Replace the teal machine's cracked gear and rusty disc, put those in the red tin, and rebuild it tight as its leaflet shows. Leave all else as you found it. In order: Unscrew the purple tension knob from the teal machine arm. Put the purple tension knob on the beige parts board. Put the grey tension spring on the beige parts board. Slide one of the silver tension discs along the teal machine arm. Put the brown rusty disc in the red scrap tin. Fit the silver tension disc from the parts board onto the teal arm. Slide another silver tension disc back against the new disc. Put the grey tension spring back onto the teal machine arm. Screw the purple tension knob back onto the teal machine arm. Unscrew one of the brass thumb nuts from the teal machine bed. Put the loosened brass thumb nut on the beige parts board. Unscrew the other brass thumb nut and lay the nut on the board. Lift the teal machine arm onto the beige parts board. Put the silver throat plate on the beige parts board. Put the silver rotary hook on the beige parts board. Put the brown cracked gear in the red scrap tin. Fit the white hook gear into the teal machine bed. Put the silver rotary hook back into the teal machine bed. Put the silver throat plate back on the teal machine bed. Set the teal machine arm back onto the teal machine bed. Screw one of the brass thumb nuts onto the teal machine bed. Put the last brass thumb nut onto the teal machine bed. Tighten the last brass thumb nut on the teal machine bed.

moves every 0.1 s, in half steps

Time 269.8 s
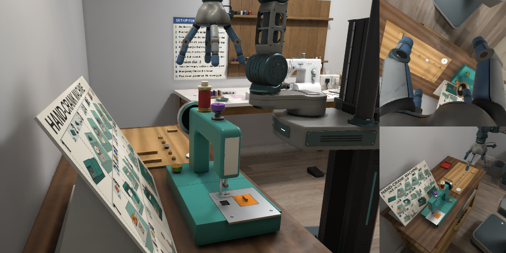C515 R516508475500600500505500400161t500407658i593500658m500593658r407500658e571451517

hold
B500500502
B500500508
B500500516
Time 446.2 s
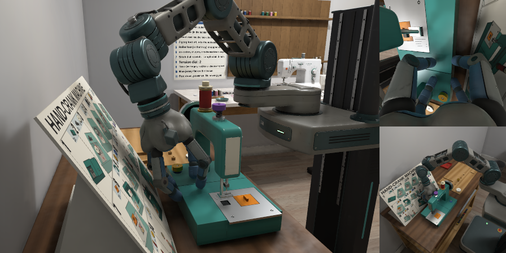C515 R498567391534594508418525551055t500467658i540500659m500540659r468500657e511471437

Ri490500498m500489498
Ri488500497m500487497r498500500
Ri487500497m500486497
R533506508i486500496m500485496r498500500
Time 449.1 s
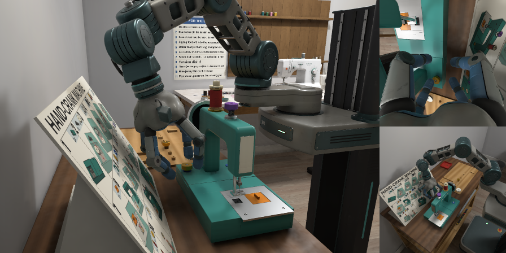C515 R493558398532594507416525548066t500454658i540500657m500539657r455500658e510467444

R476500565491494511500
R482500550491494508500i503500500
R490500529
R496500511500500503500
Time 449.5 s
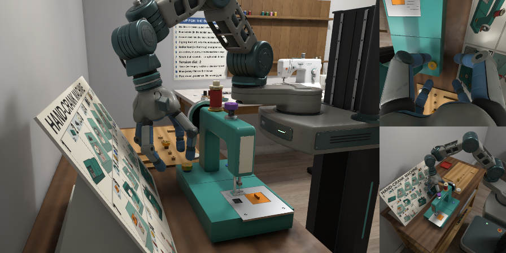C515 R489559409527596502413523544076t500452658i547500657m500547658r453500658e512463455

hold
hold
R503514500t500504500i497500500m500496500r504500500
R507526499t500513500i488500500m500488500r512500500
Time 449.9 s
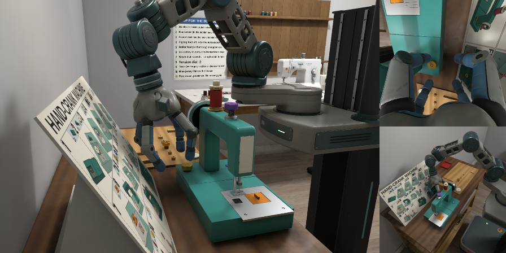C515 R489560409526597503413522544075t500453658i547500657m500547658r453500658e512463455

R512528498500498497500m500488500r512500500
R514524501502498493500i488500500m500488500r511500500
R514522504504496492500t500505500i495500500m500495500
R511518504504496492500t500502500i499500500m500499500r501500500
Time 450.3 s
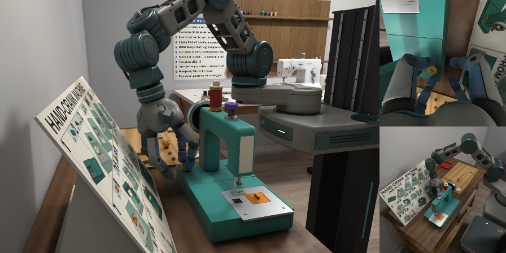C515 R492565409530595505413525543049t500466658i534500657m500534658r466500658e511466453

R496510511502498493500t500506498i494500498m500494498r507500498
R481502521t500501500i498500500m500498500r501500500
R487498522m500499500
R500498521t500505499
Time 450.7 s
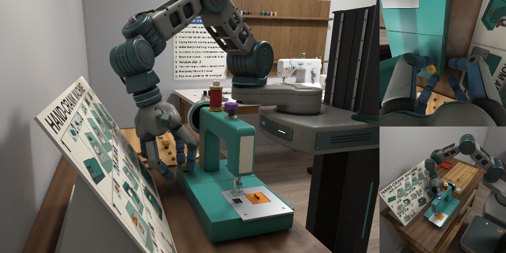C515 R491566410532595505413527542052t500461659i531500657m500531657r469500657e509467453

R510500521t500509497
R512500521t500511497
R513500518t500513496
R514498507t500514496
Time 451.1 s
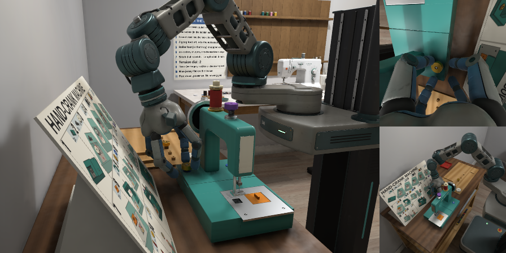C515 R494566413533594505414527542052t500461659i532500657m500532657r468500658e511465455

R517498480t500513496
R518500456t500511497
R506500458t500507498
R495500478t500498501
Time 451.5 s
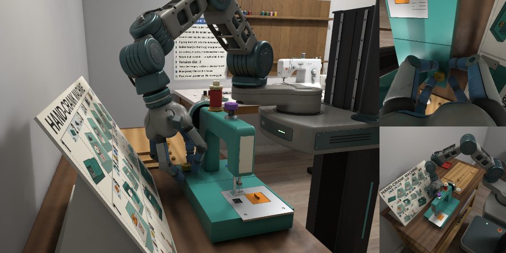C515 R497566407533594506414527543038t500475655i532500657m500532657r464500659e511466450

R488498489t500494502r504500499
R484500490t500493502r507500498
R481500490r510500497
R478500495r514500496
